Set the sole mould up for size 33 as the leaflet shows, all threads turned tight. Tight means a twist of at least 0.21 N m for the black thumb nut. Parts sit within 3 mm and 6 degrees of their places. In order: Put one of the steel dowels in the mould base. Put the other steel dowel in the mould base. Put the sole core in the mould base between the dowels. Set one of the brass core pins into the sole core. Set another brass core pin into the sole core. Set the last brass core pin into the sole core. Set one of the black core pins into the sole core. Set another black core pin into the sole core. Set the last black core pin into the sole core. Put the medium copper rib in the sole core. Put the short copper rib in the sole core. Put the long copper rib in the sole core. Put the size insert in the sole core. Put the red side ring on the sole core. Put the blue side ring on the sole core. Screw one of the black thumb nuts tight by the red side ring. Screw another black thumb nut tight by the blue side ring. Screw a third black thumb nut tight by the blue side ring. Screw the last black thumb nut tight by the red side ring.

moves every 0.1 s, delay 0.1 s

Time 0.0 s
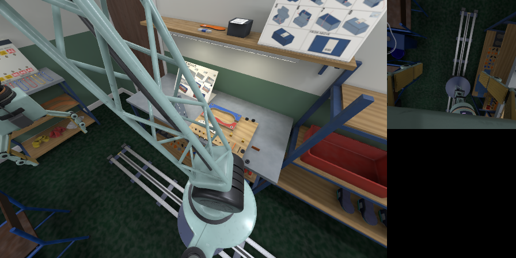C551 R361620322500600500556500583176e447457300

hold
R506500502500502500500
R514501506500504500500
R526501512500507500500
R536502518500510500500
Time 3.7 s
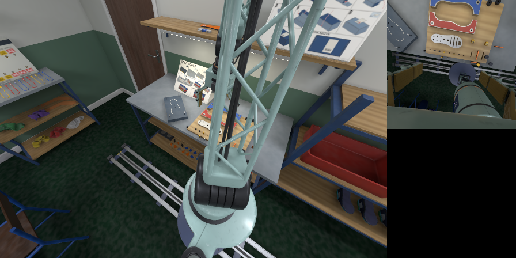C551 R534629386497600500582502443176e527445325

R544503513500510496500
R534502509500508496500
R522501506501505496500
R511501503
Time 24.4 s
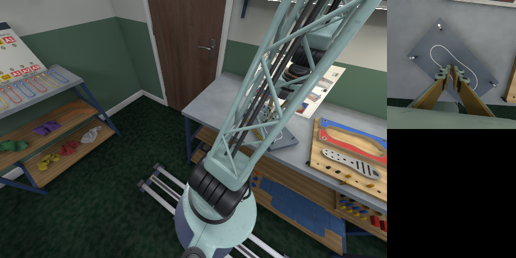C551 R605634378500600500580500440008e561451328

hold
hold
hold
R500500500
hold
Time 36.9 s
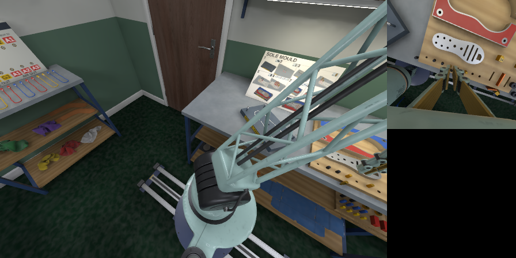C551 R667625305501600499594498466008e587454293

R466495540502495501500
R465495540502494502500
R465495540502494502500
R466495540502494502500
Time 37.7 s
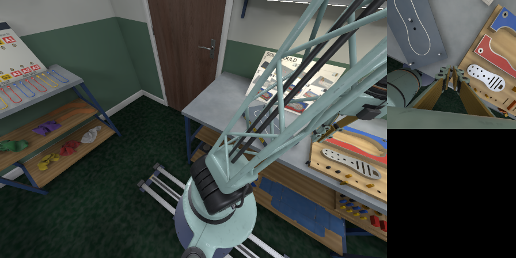C551 R637620340502600498599497483008e566447305

R466495541502494502500
R466495540502494503500
R466495540502494503500
R466497540502494502500
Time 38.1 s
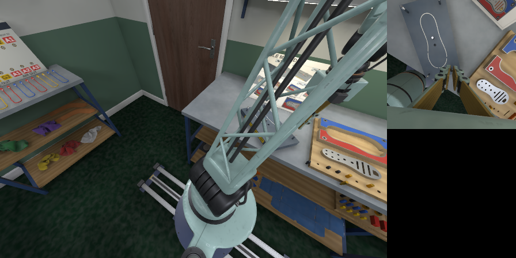C551 R622618357502600498600498492008e557446310

R467501539502494502500
R470507536503495502500
R479520526503497503500
R488530514502498502500
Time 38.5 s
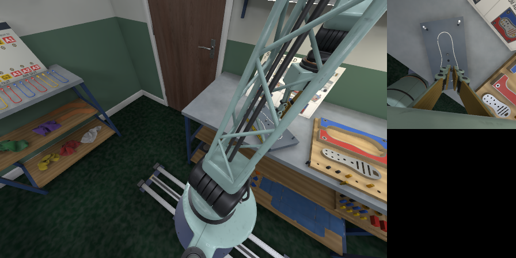C551 R610621372502600499600498499008e555447318

R496531506502499502500
R498523502
R500513500
hold
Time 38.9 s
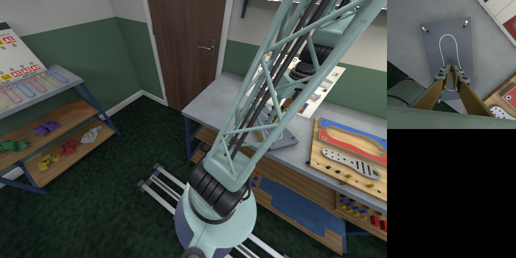C551 R608631373500600500600500500008e561450324

hold
hold
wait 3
R501501500
R501503500
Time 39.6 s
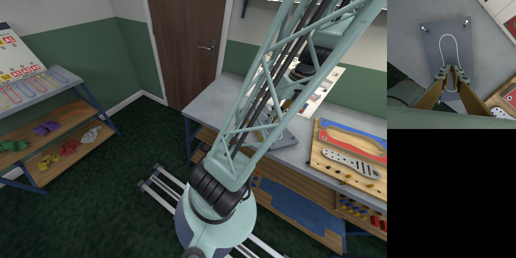C551 R608631373500600500600500500008e561450324

R500504501
R500504501
R500504500
R500505499
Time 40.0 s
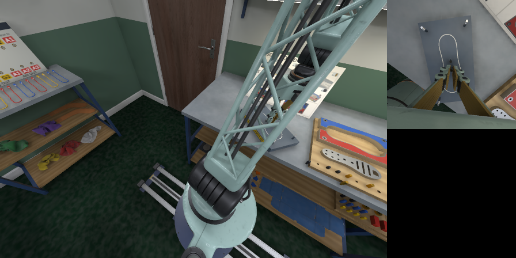C551 R608633374500600500600500500008e562451326

R500505500
R500506500
R500506500
R500500500
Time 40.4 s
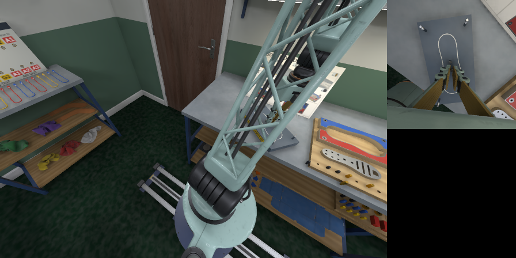C551 R608634374500600500600500500008e563451327

hold
hold
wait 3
R500499499500500500510
hold
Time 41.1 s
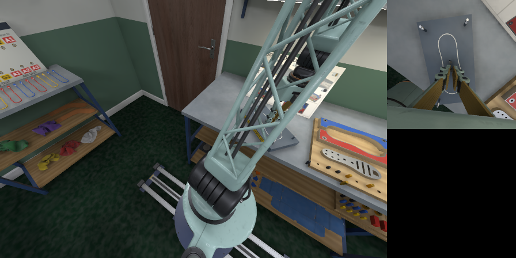C551 R608634374500600500600500500008e563451326

hold
R500499500
hold
hold
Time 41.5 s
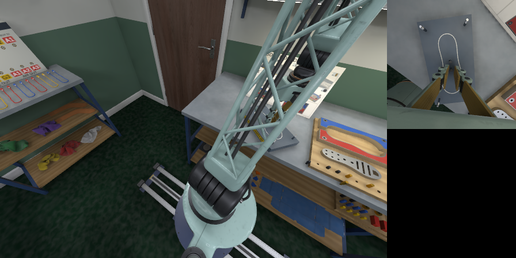C551 R608634374500600500600500500018e563451326

R500495500
R500491499
R499493499
hold
hold
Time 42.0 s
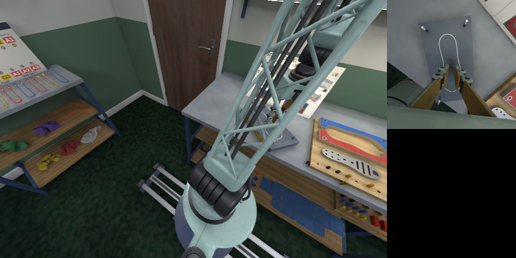C551 R608632373500600500600500500018e561450324

hold
R500500500500500500482
hold
hold
hold
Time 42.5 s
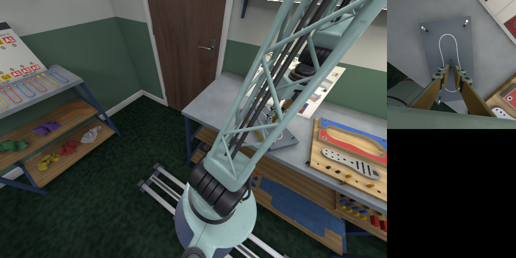C551 R608632373500600500600500500011e561450324

hold
hold
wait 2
R500501500
R500504500
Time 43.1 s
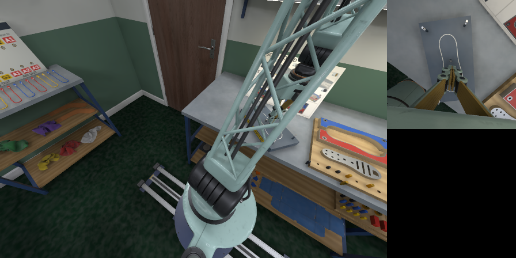C551 R608632373500600500600500500000e561450325

R500507500
R500507500
R500507500
R500510500
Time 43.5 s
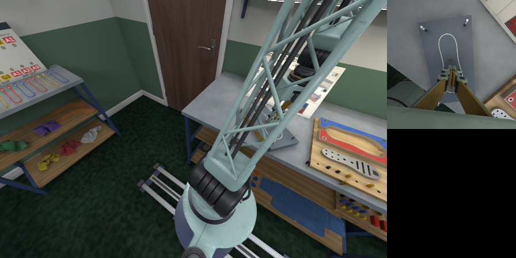C551 R608633374500600500600500500000e563451326

R500512500
R500512499
R500512499
R500513500
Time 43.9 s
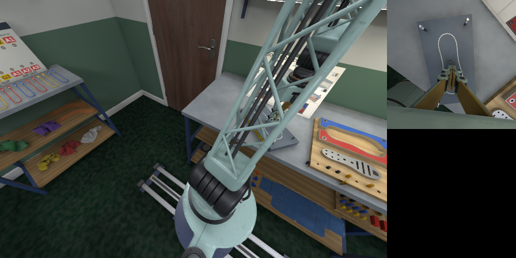C551 R608635374500600501600500500000e563451327

R500514500
hold
R500515500
hold
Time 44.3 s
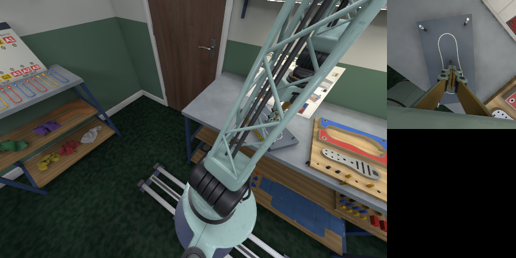C551 R608635374500600501600500500000e564451327

R500516500
hold
hold
R500498500
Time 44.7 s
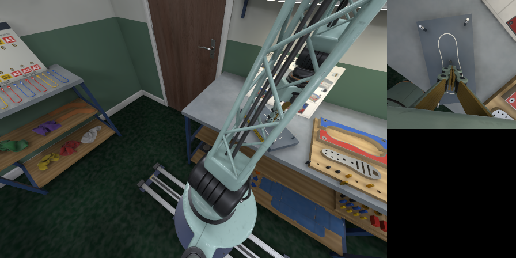C551 R608635374500600500600500500000e563451327

R500493500
R500480498499499500500
R503467498
R511461490500495500500
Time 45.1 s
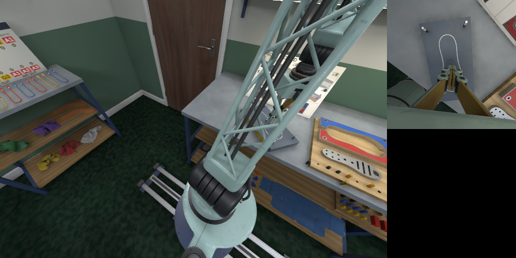C551 R609626373500600500600500501000e558448321

R522470483499491500500
R533485476499487500500
R538497471499485500500
R542506468499484500500
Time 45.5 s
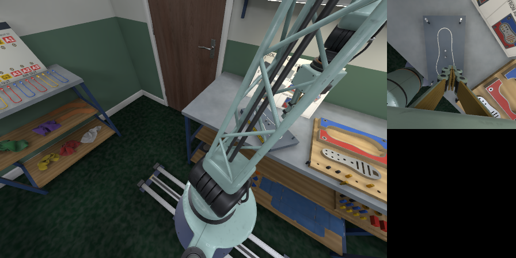C551 R621618363499600501598501519000e559447313

R542507467499484499500
R542506467499484498500
R542506468498483498500
R542506468498483498500
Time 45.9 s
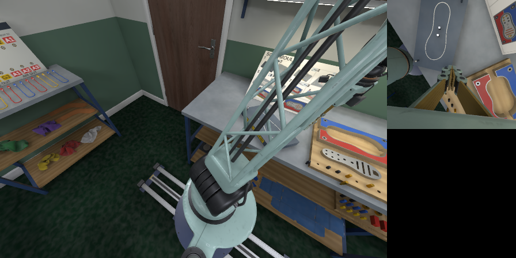C551 R640621350499600501591501542000e571450310

R542507468498483498500
R541507467498484498500
R542506467499484498500
R542506467499483498500
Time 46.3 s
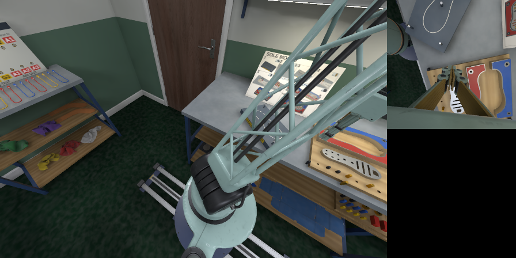C551 R658623336498600501577501564000e583454305

R541506468498483498500
R540507470498484498500
R537507471499486498500
R527508478499490498500
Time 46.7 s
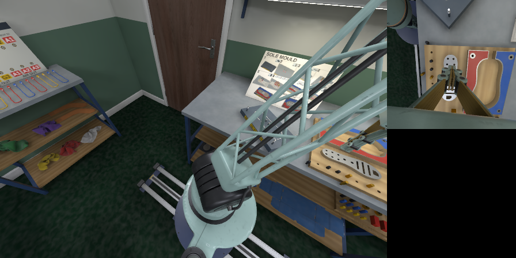C551 R675626323498600501560500580000e595459301

R516509487498494498500
R507506495498497497500
R503502498499499498500
hold
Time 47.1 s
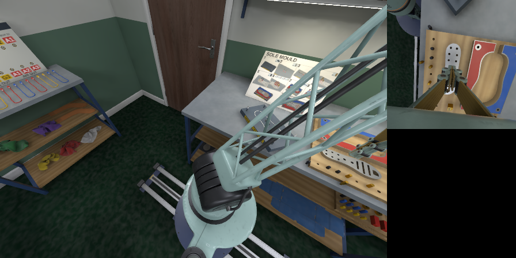C551 R679628319500600500555500583000e599460300

hold
R499500501499500499540
R500500500500500500540
R500500500500500500540
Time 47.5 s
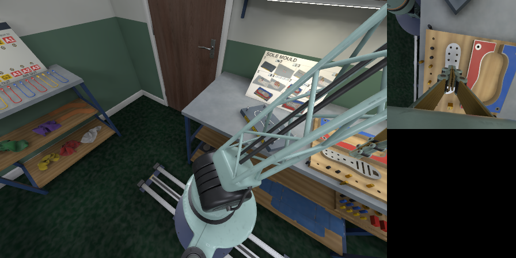C551 R679628319500600500555500583002e598460300

R500500499500500500540
R499500501500500500540
R500500500500500500540
R500500500500500500532
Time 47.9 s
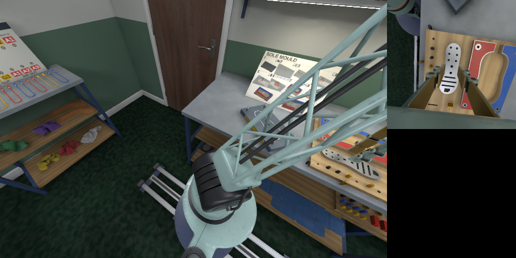C551 R679628319500600500555500583058e598460300

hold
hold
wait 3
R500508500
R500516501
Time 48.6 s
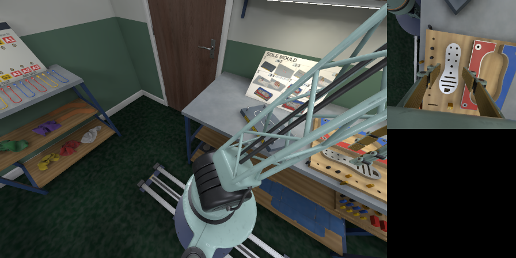C551 R679629319500600500555500583076e599461300

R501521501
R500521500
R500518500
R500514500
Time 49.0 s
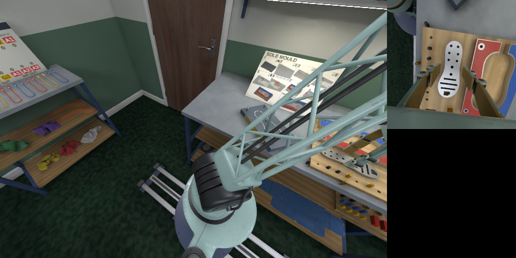C551 R679638320500600500555500583076e604464302

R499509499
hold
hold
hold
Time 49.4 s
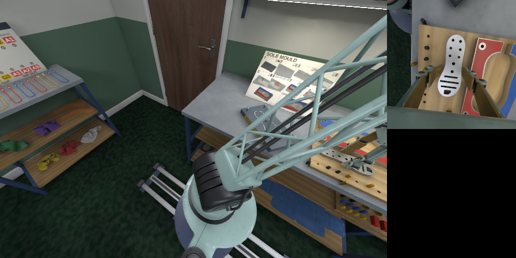C551 R680639320502600501555498584075e605464301

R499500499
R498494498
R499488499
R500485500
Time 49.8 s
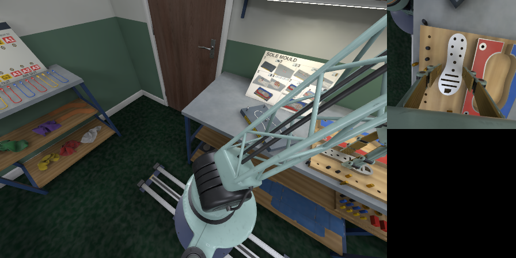C551 R679637320501600501555499584075e603463301

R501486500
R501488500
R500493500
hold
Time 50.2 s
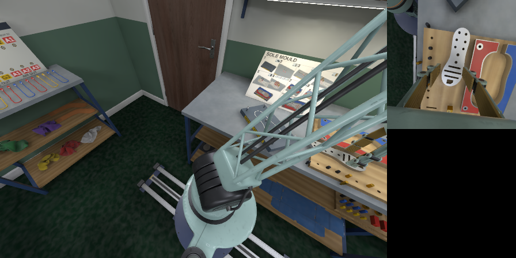C551 R679632320500600500555500583076e600461301

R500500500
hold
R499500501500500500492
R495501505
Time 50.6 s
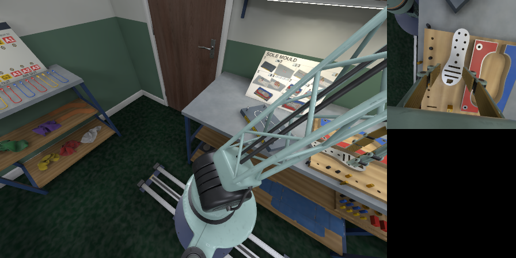C551 R679631320500600500555500583076e600461301

R490500510500501500500
R486500516
R484500519500501500500
R485501517
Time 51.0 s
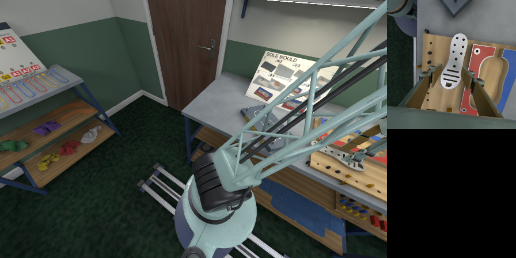C551 R674632325500600500556500583068e597460304

R489500512
R495500506
hold
R500500500
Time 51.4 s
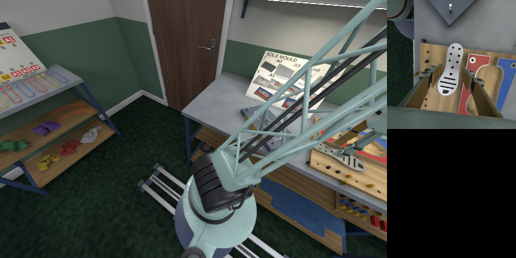C551 R670632329501600499556500583068e595459306

hold
hold
hold
hold
hold
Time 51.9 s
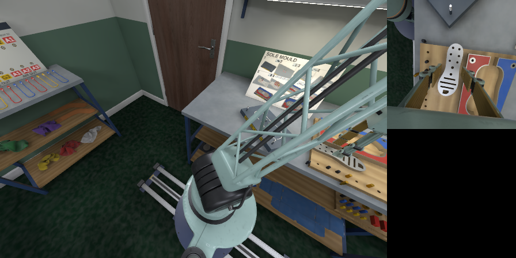C551 R670632329500600500556500583068e595459305

R500505500
R500510500
R500512500
R500510500
R500506500
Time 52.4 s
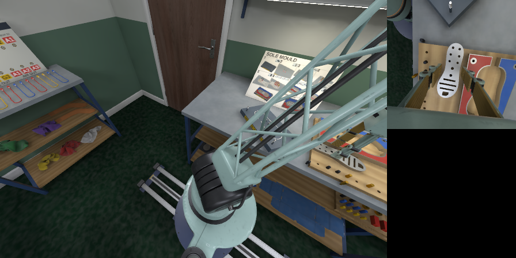C551 R671635329500600500556500583068e598461306

hold
R499500499
hold
R500500500
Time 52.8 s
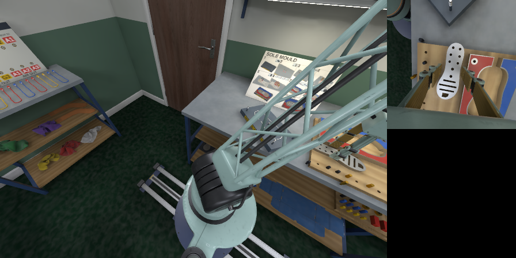C551 R670637329500600500556500583068e598461306

hold
R500501500
R500503500
R500505500
R500505500
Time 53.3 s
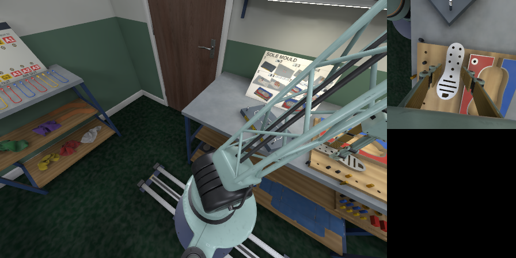C551 R671637329500600500556500583067e599462307

R500505500
R500505500
R500504500
hold
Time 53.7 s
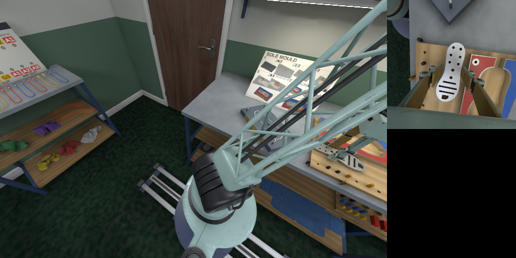C551 R670640329500600500556500583067e600463307

hold
R501500500500501500460
R500500500500501500460
R500500500500500500460
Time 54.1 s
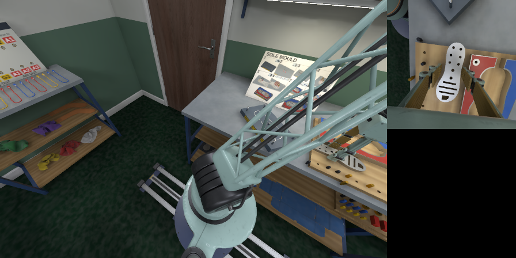C551 R670640329500600500557500582067e600463307

hold
R500501500500500500460
R500500500500500500490
R500500500500500500490
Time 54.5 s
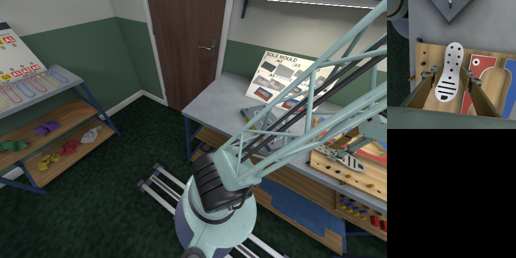C551 R670640329500600500557500582057e600463307

R500500500500500500490
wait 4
R500491501
R497483503500501500500
R485479512500504500500
R473481522500508500500
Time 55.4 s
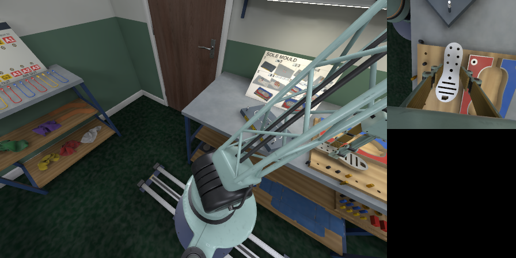C551 R666634333500600500561500579056e595460307

R465483528500509500500
R462484530500510500500
R462485531500511501500
R462485531501510501500
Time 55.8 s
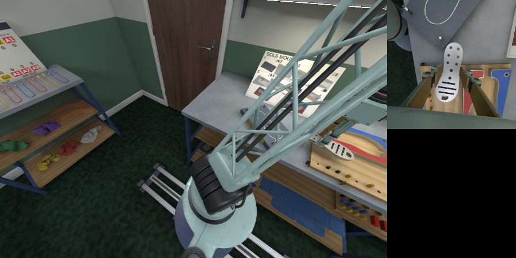C551 R652628344501600499572500570056e581454311

R462486531501510501500
R461486531501511502500
R462486531501511502500
R462486530502510502500
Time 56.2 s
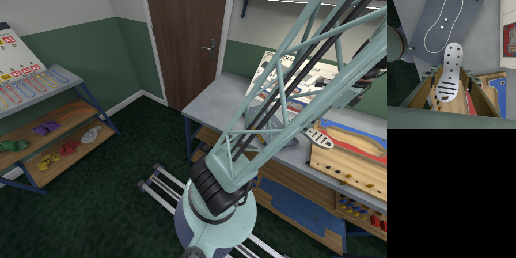C551 R635622357501600498582500557056e568450314

R462486530502510502500
R462486531501511501500
R462486531501511501500
R463489530501510502500
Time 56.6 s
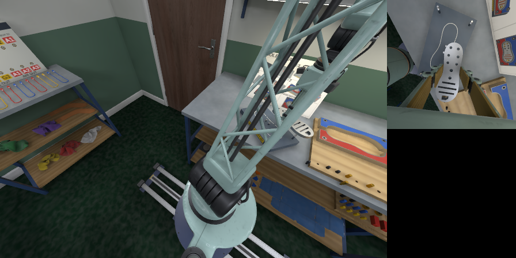C551 R618616370502600499590499543056e557447316

R467500527502509502500
R473513523501507502500
R484524514501504502500
R494530505501502502500
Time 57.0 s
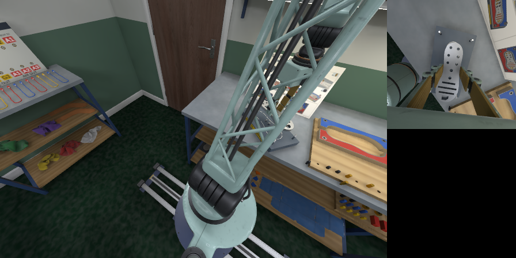C551 R607621380501600499594499533056e555448322

R499528501
R500520500
R500509499
hold
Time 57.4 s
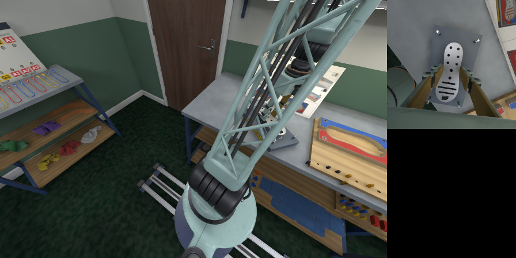C551 R606631380500600500595500532056e560451327

hold
R500499500
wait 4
R500499500
R500500501499501500500
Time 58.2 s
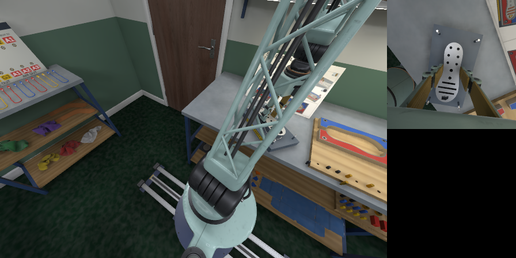C551 R606631380500600500595500532056e560451328

R500501501499502500500
R500501501
R500502500500501500500
R500503500
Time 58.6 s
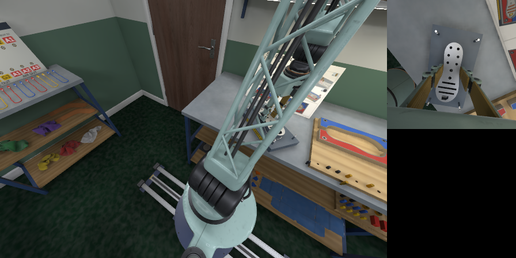C551 R606632380500600500595500530056e561452329

R500503500
R500504500
R500505500500500500500
R500497500
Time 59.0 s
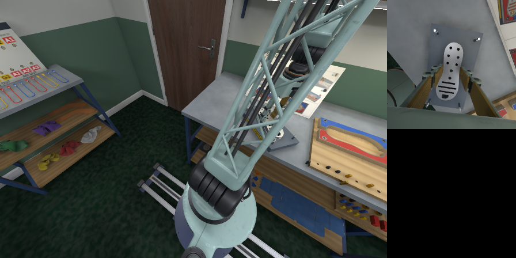C551 R606634380500600499595500530056e562452330

hold
hold
hold
R499499500
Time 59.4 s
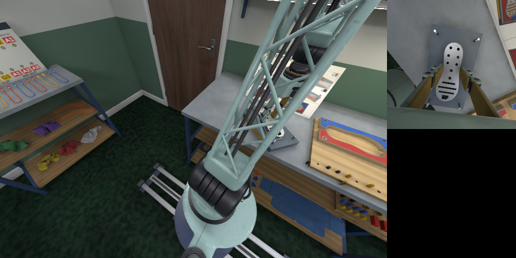C551 R606633380500600500595500530056e562452329

hold
R500499500
R500500499
R501501499
